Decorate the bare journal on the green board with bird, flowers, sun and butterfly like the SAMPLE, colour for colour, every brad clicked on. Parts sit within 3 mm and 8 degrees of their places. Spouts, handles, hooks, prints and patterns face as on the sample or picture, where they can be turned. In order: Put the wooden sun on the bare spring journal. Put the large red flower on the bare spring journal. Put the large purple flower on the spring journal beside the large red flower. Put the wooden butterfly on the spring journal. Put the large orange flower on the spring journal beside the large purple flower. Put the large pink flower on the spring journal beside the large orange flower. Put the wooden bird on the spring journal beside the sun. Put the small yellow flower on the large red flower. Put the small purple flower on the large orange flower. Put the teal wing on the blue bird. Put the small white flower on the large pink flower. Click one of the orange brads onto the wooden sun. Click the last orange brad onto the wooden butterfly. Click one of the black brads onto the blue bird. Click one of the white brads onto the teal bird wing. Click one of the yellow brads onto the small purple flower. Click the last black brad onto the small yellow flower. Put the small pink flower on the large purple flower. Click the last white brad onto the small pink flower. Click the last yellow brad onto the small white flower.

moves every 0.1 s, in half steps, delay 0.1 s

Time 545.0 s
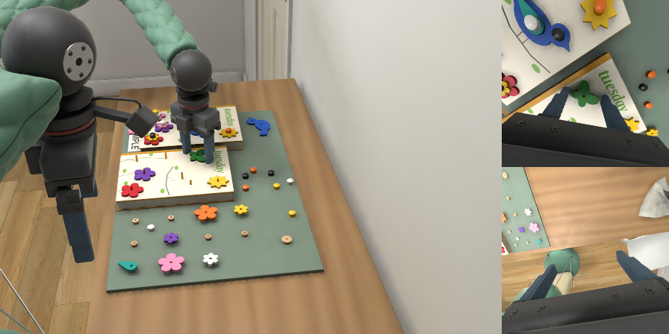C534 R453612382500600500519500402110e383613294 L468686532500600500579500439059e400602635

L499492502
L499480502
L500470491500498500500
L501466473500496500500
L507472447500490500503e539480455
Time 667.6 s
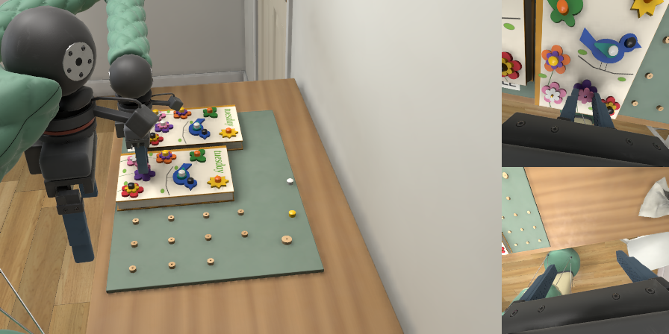C534 R453612382500600500519500402110e383613294 L439681514500600500513500401026e403605633

L496510503
L497510501
L499512502
L499508502
hold
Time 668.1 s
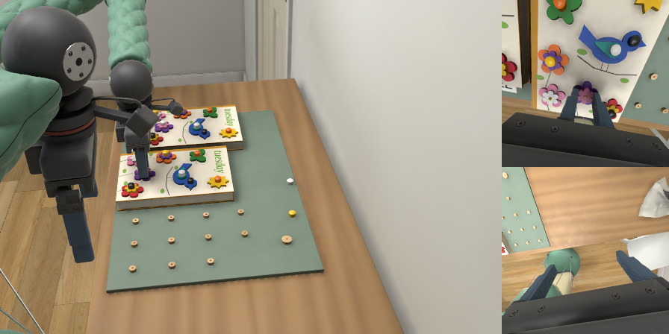C534 R453612382500600500519500402110e383613294 L439683514500600500513500401026e404607633

hold
hold
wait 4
L497498501501500498510
L497498501501500498509
L497498501500500500500
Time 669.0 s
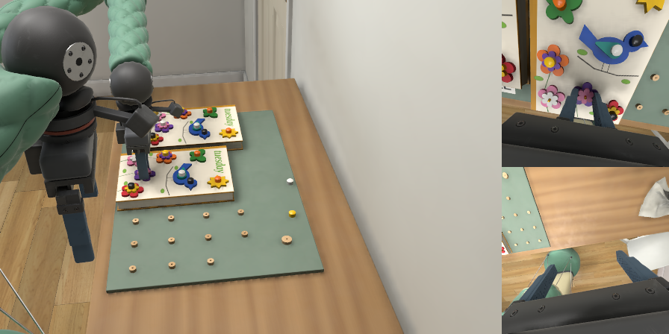C534 R453612382500600500519500402110e383613294 L439684514500600500513500401035e404607633

hold
L499492502
L500480500
L513470501500500500492
L536468502e508484486
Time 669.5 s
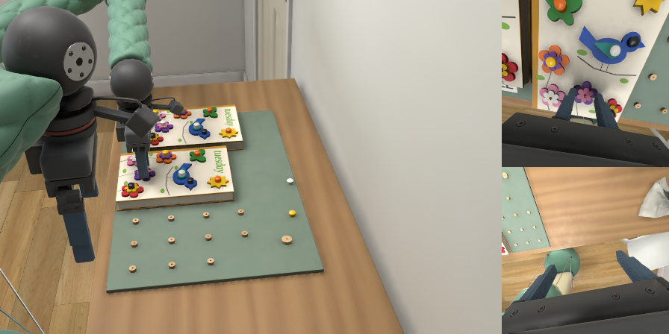C534 R453612382500600500519500402110e383613294 L440682513500600500513500401027e404607633

L564472504500498500500
L589484504
L605496505500496500500
L610498504e539516467
L610496504e539510462
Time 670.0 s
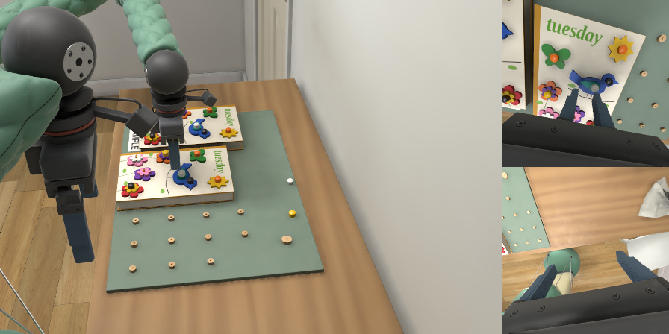C534 R453612382500600500519500402110e383613294 L460678514499600500515500401027e408606629

L608496503499498497500e541512459
L607498505499496497500e543516455
L610498504e546516450
L610498504501498498500e544514449
L608498503501498498500e547518444
